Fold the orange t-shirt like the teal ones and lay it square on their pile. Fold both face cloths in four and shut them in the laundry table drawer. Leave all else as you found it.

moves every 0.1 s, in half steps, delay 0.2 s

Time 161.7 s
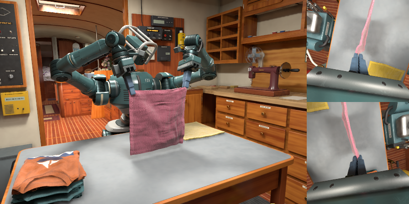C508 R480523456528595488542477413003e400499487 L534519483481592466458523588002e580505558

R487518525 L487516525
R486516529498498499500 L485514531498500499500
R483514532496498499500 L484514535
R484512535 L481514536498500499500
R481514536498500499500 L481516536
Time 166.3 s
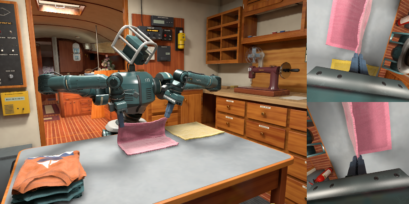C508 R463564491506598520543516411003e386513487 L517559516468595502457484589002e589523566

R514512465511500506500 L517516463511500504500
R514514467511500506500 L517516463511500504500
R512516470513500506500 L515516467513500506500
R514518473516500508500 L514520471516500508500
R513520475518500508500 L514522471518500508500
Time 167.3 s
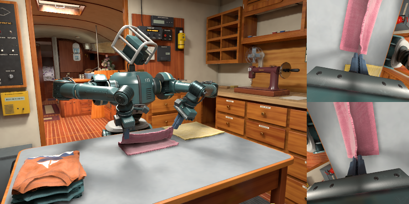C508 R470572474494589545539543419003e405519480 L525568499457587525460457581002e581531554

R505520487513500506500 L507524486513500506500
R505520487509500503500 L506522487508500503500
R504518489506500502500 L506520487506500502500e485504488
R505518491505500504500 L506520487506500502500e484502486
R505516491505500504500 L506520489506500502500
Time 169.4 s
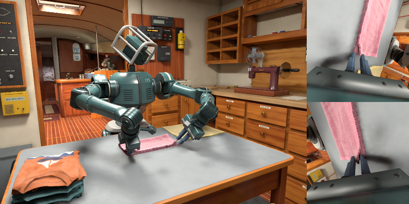C508 R473583466486578561534561429015e423529479 L528581491449576541466438571014e568538543

R507494481 L519484500493500496500
R503492486500498500500 L521478505488500492503
R497486490492488497500 L521472512484502490500
R494482494485480495500 L522464516484502490500
R491474497482476492500e476462496 L523458520484502490500
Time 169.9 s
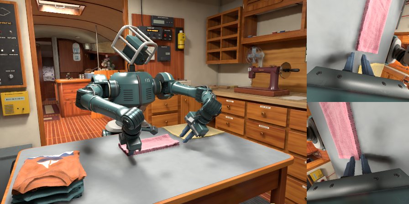C508 R475581462486578561535561429018e429529479 L533578490452579538464443574021e571535545

R491468497482474492504 L524458523484500490504e541466540
R491464497482472492500 L526462524482500490500e541470541
R492468499482474492504 L525468526484502490500e536478544
R494474500482474492500 L524476529487502489500
R493484502484474492500 L522482533491502490500
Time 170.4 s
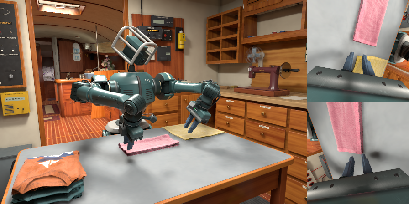C508 R473575461480587545554548430022e423521479 L539568495460588525460458582025e581528555

R494492504486470491500 L523484538491500490500
R496498505489468488500 L522484541491500490503
R498500506492466487500 L520484547491502490500
R496502507494466487503 L518486553492502491500
R497502509494466487500 L518486557492502491500
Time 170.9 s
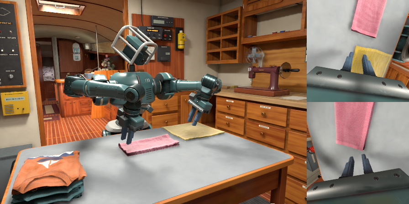C508 R471571461479594526574533441024e416515480 L546563504468594516458471586028e589525566

R497500509493468485504 L517486561491502490500
R496500511493466485500 L517486567491500490500
R495502513492466487500 L516488571491500489503e521486575
R497504514492468487500 L514490575492502491500
R495504513492468487500 L513490579492502491500
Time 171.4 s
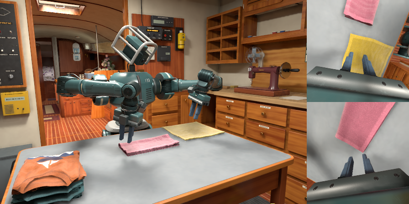C508 R470571464485598514592519465028e408515480 L551560520477597508456483588028e596524582

R495504515492466487500 L512492582492502491500
R497504516492466487503 L513494585491502490500
R496504518492466487500 L514494589491500490500
R495506520492466487500 L513496585492500491500
R493506521492466487500 L506498555496500494500
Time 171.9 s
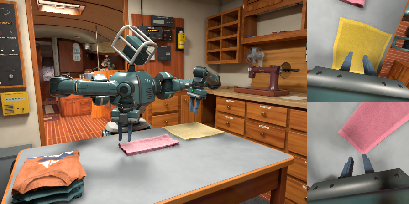C508 R469572468495600503600506494030e399516482 L555558540486599499457495590031e599523605

R495508521494468487500 L502500520
R495510521494468487500
R494510523492466487503
R493510525493466485500
R494510523494470487500
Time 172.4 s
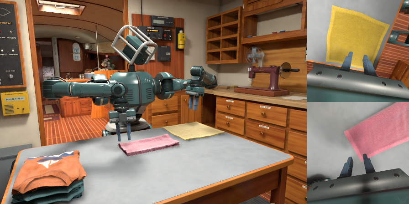C508 R468574473507600495597494524031e390519484 L556557552490599495456500590031e598524619

R497508516496480492500
hold
hold
hold
R503516499505500504500e510496495
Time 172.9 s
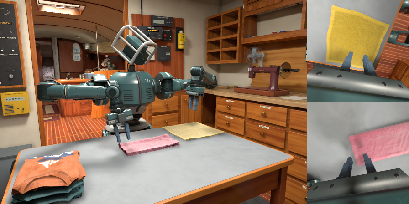C508 R467576478517598493589488544034e383521487 L556557552490599495456500590031e598524618

R507530498509500505500
R508534496510498508500
R507530498510498508500
R504526499510498508500
R502522501511500506500
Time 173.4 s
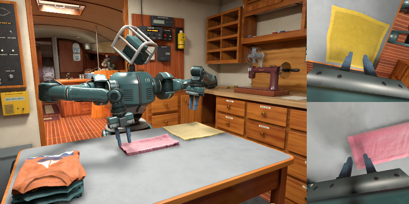C508 R468581477514599498589489544034e386522486 L556557552490599495456500590031e598524618

R500518500507500504500
R499516502
R500512500
R500508500
R500506500
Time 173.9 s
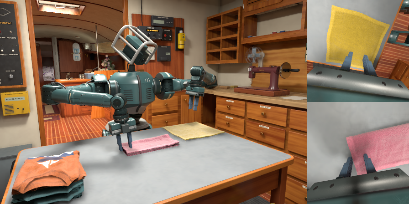C508 R468586477509599505589490544034e390524484 L556557552490599495456500590031e598524618

hold
hold
R500506500503500492500
R500508500507500486495
R499506502507500486500
R503508503506500489492
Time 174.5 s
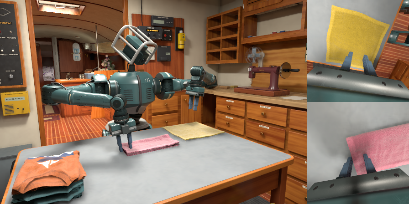C508 R468587477511599505589488544034e389525484 L557557552490599495456500590031e598524618

R509510505505500491500
R511510506505500491495
R512510508506500487500
R511510506507500486495
R512510508507500486500
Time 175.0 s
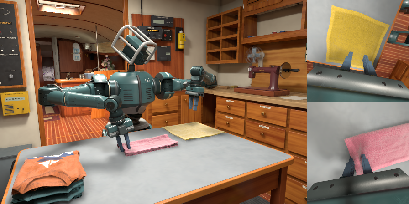C508 R468587477520598509587478543022e385526486 L556557552490599495456500590031e598524618

R513510506506500487495
R514510507506500487500
R513510506506500487493
R513510506505500491493
R509508505
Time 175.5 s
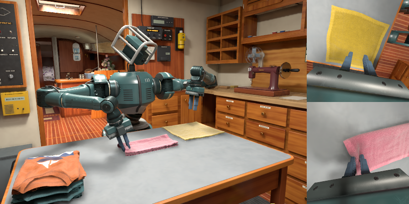C508 R469586478528595514585469542014e382528488 L556557552490599495456500590031e598524618

hold
R507508504
hold
hold
R507504504500500500500
R507500504499500502500
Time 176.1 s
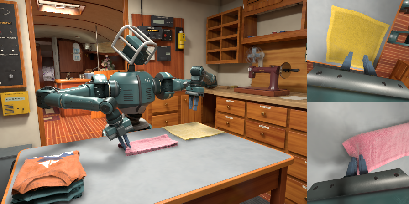C508 R470586478531594515584465541008e381529488 L556557552490599495456500590031e598524618

R505492504496500505500
R504484501496500507500
R508478503495500509500
R511474504495500509500
R514468507494500511500
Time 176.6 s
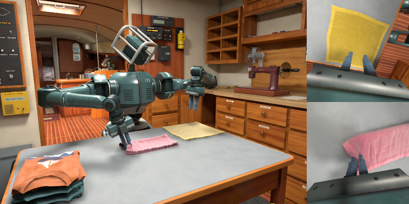C508 R472584479527595513585470542008e383527487 L556557552490599495456500590031e598524618

R518466508494500513500e534472486
R524464510494500513500e543468485
R527464514494500513500e551466486
R533464515493500514500
R537466517493500514500
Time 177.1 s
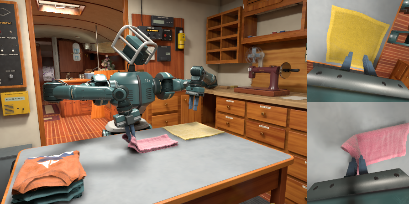C508 R476576481517598508588481544008e391521484 L556557552490599495456500590031e598524618

R542470521493500514500
R545474524492500516500
R548478525492500516500
R549484523492500516500
R551492524490500516500
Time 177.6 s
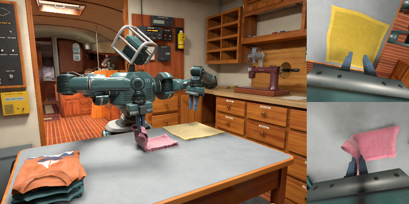C508 R487568486503600502589497545008e408513480 L556557552490599495456500590031e598524618

R550500526491500514500
R548508525493500514500
R545514524493500514500
R543518521493500514500
R540522520491500514500
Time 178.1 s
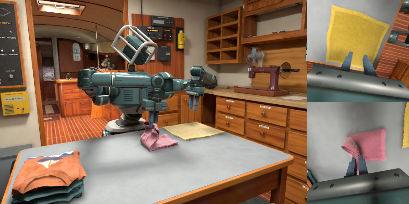C508 R500567493489599495589512544007e430509482 L556557552490599495456500590031e598524618

R536528519491500514500
R529528514494500513500
R516516508497500509500
R505506504
hold
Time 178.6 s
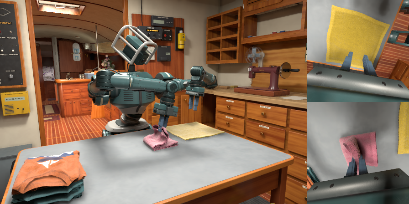C508 R509573497477597489587526543007e448511487 L556557552490599495456500590031e598524618

hold
hold
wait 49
R502502501
R508508503495500509500
R513516506490500516500
